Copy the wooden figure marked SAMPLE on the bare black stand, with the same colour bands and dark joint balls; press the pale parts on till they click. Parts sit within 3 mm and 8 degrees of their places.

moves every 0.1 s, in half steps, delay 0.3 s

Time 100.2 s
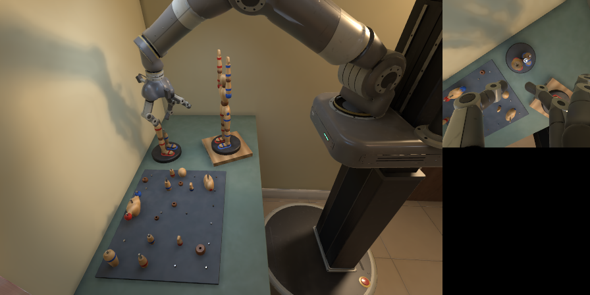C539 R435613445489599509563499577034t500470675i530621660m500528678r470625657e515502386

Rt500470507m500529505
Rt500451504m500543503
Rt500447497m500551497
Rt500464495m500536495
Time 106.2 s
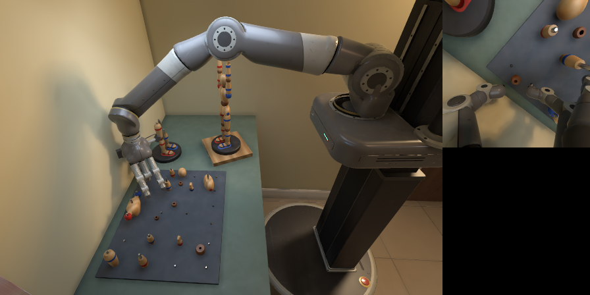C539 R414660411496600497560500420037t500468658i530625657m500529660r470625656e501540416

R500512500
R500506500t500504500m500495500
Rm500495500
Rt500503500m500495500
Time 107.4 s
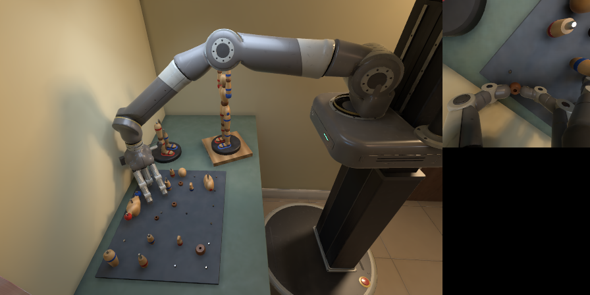C539 R414666411496600497560500420016t500478658i530625657m500517660r470625656e500544416

R500490500t500505498i500492506m500492497r500492506
R500482500i500492506r500492506
R500474500i500492506r500492506
R502470500i500492505m500492496r500492505
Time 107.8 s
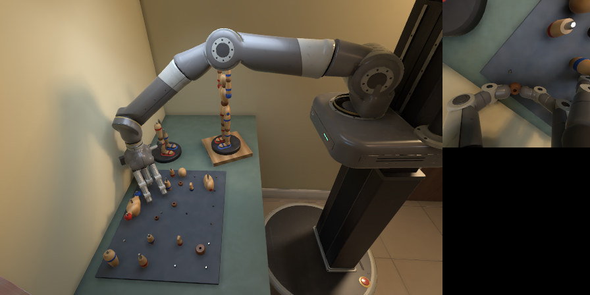C539 R414665411496600497560500420015t500477658i530618663m500516660r470618663e501543416

R502474500i500492505r500492505
R500484500i500494504r500493504
Ri500493504r500493504
Ri500496502r500494503
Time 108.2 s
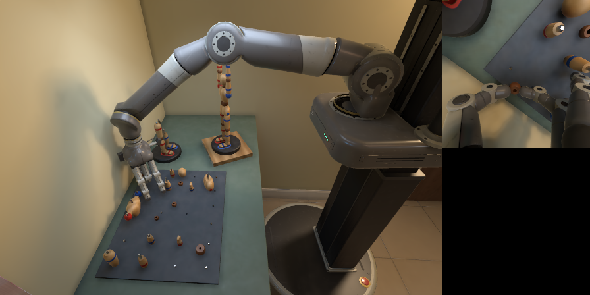C539 R414660411495600497560500420015t500477658i530608670m500515660r470608670e501538417

hold
R500498500i500498501r500496502
R500490500
R502478500i500497501r500496501
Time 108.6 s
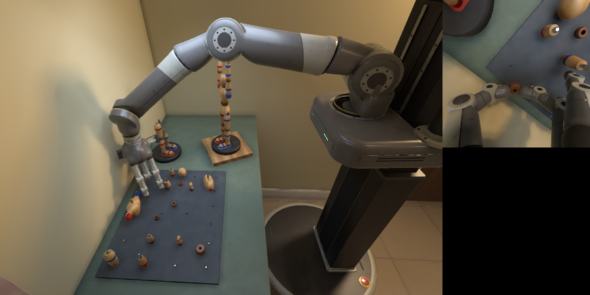C539 R414658411496600497560500420015t500477658i530601674m500515660r470599674e501538417

R504460502
R507444508
R514428521i500497501
R523422534500498498500
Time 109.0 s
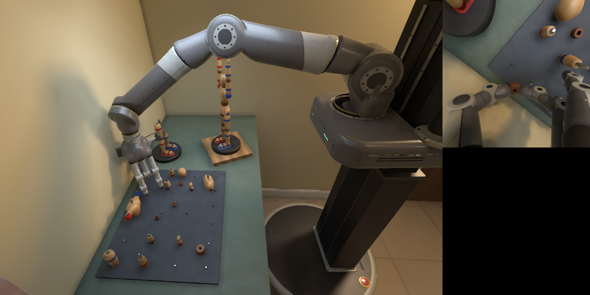C539 R415654411495600497560500420015t500477658i530598675m500515660r470595676e502534417

R530420554
R537420567500496498500
R542420577
R542424581500496498500
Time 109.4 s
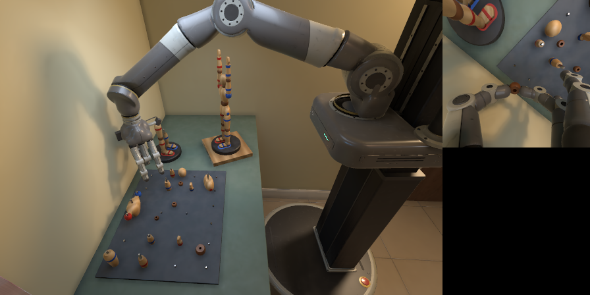C539 R419637419495600497561500421014t500477658i530595676m500515660r470595676e508519422

R541432589500494498500
R537444596500492498500
R534460602500492498500
R527478600500490498500
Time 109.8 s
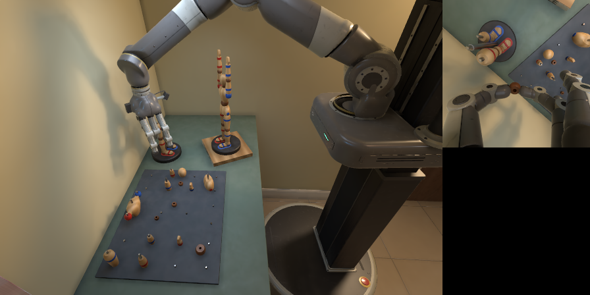C539 R428620437496600497564501423014t500477658i530595676m500515660r470595676e518506431

R514510581500492500500
R500544558500494500500
R488572533502494500500
R481582513502496500500
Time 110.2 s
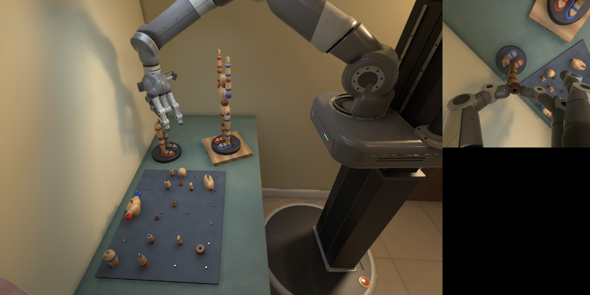C539 R433616458496600496569500428014t500477658i530595676m500515660r470595676e524505440

R484568505
R490544503500498500500
R496518500
hold
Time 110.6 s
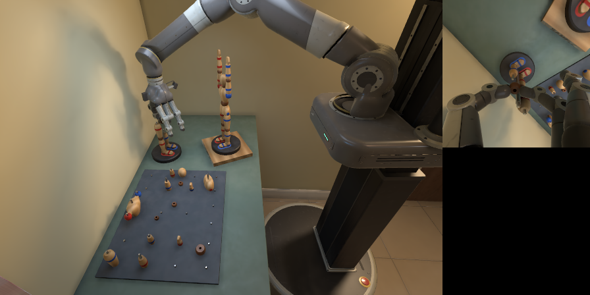C539 R430632462497600496571500430014t500477658i530595676m500515660r470595676e518518443

R498498500502500502500
R500500500
hold
hold
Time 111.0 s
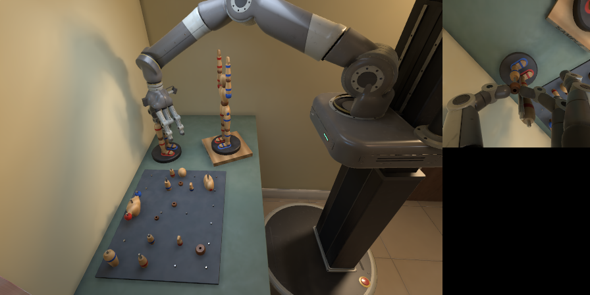C539 R430634463497600497572500430014t500477658i530595676m500515660r470595676e517520443

R500504500
R500508500498500502500
R500512500
R500512502
R500510500
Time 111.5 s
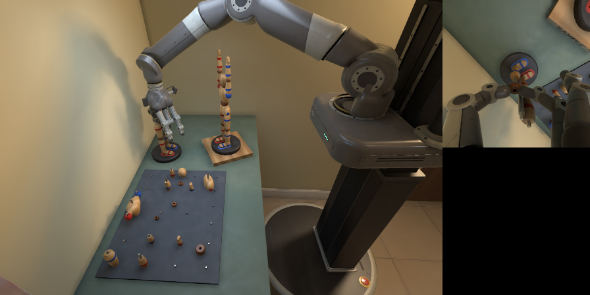C539 R430635462496600497572501430014t500477658i530595676m500515660r470595676e517520444

R500510500
R500512500
R500512500
R500512500
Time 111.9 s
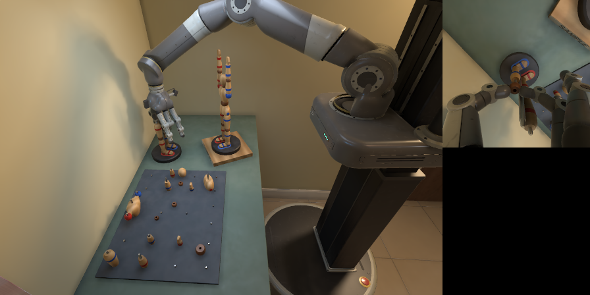C539 R430637463496600496572500430014t500477658i530595676m500515660r470595676e517521444

R500510500
R500510500
R500510500
R500510500
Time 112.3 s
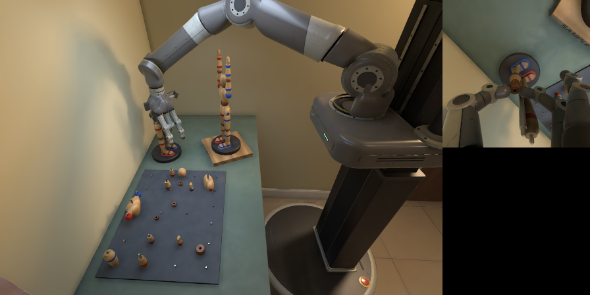C539 R430640463496600496572500430014t500477658i530595676m500515660r470595676e516523445

R500508500
hold
hold
hold
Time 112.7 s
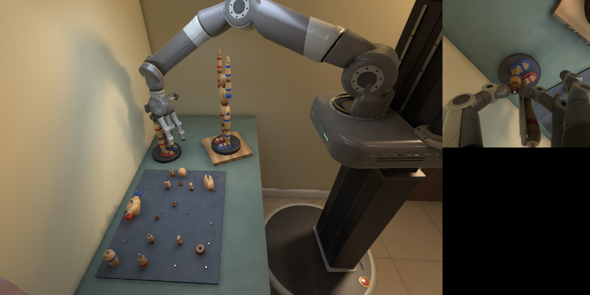C539 R429642463496600496572500430014t500477658i530595676m500515660r470595676e516524445

Rt500502499m500496498
Rt500501500m500499500
Rt500498500m500502500
Rt500497500m500503500
Rt500495500m500504500
Rt500493500i500508496m500509500r500509496
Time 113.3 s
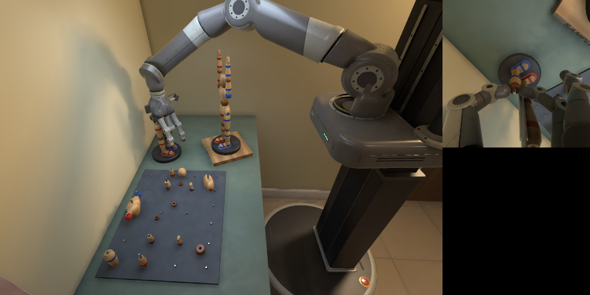C539 R429642463496600496572501430015t500477658i530595676m500516660r470595676e516524445

Rt500497500i500517491r500516492
Ri500517491r500517491
Ri500516489m500502500r500516489
Ri500514490r500514489
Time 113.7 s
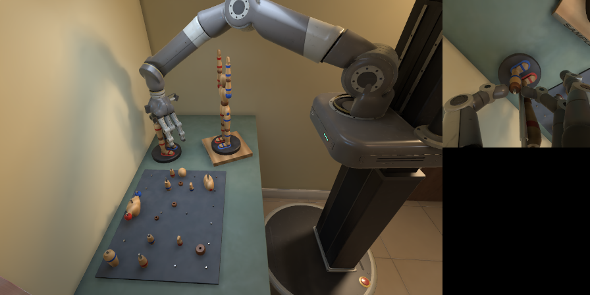C539 R429642463496600496572501430027t500472658i530599674m500522660r470599674e516524445

R500494500i500511491r500511491
R500484500i500507494
R500464500r500504497
R500444500
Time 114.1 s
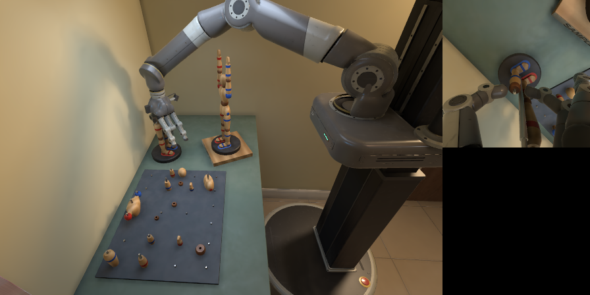C539 R430642463496600496572501430030t500472658i530620661m500526660r470619661e516524445

R502432500i500501499
R502434500
R500446500
R498462498
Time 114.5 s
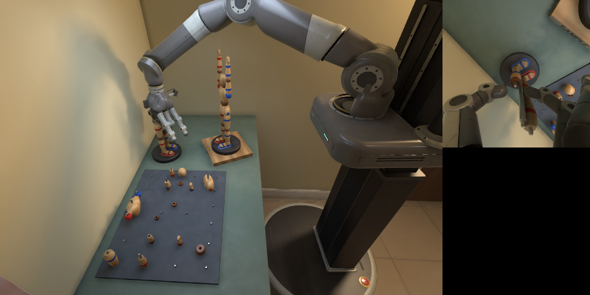C539 R429633463495600496572501430030t500472658i530624657m500526660r470625657e519517444

R498478500
R500492500
hold
hold
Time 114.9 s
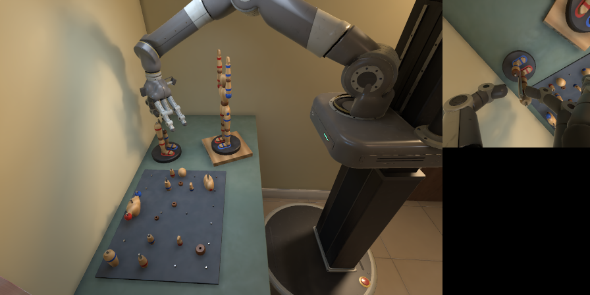C539 R429622463495600496572501430030t500472658i530624657m500526660r470625657e520513443

hold
Rt500498503m500503503
Rt500485513m500516512
Rt500465520m500540519
Rt500446515m500549515
Rt500451506m500542506
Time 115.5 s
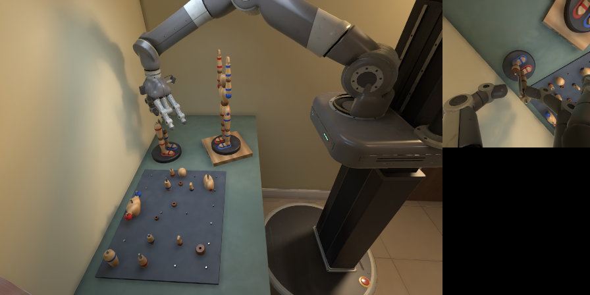C539 R430622463496600496572501430033t500470660i530624657m500527662r470625657e520513443

hold
Rt500485497m500515498
Rt500495498m500508498
Rt500498499
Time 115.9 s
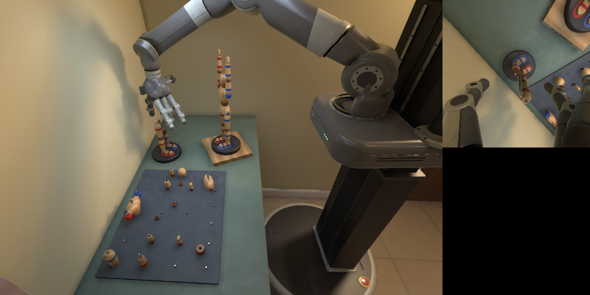C539 R430622463496600496572501430140t500416679i530624657m500580680r470625657e520513443

R499500490500502500500t500507499m500491499
R496502474500506500500t500511500m500488500
R492504446500510500500t500511500m500489500
R488508417498516502500t500509499m500489499
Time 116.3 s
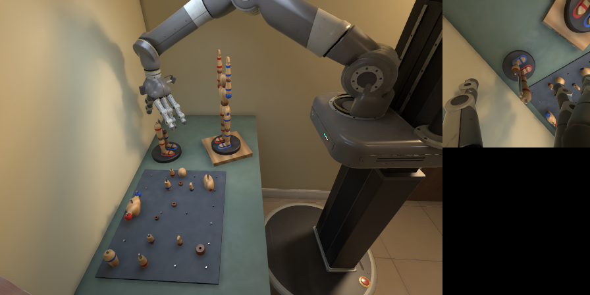C539 R430622463496600496572501430152t500409676i530624657m500590678r470625657e520513442

R484510393498522502500t500507499m500489499
R483510379498526502500t500507500m500489500
R483512373498526502500t500507500m500487500
R483512371498526504500t500507500m500487501
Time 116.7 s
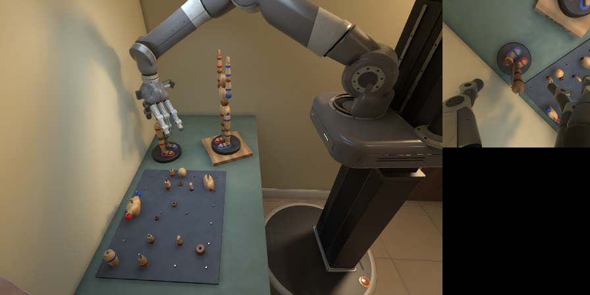C539 R427623448494600496564500423128t500422676i530624657m500573678r470625657e518510435

R483512371498526504500t500508499m500488500
R483512371498526502500t500508499m500488500
R481512371498526502500t500509500m500488500e480502419
R481512373498524504500t500509500m500488500
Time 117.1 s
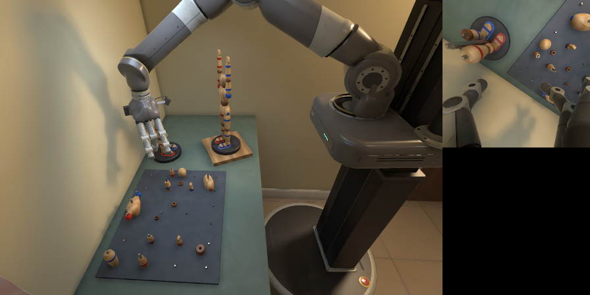C539 R424626420491600496547501412105t500430676i530624657m500558678r470625657e514507421

R483512373498524504500t500510500m500488500
R485514371498526504500t500510500m500488500
R483514371500526504500t500510500m500490500
R481512371500526504500t500510500m500495500
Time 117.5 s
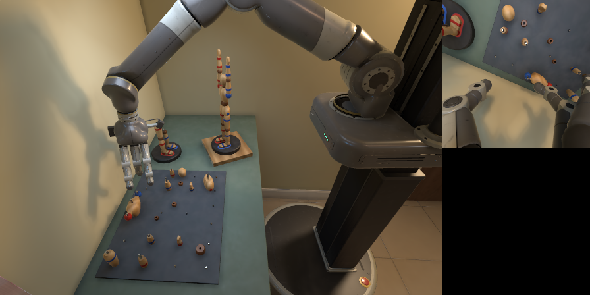C539 R420629392489599497528500404081t500439676i530624657m500544678r470625657e510508403

R483512371500526504500t500512500m500496500
R483512373500524504500t500512500m500498500
R483514375498524504500t500512500
R483516381498524504500t500501500m500498500
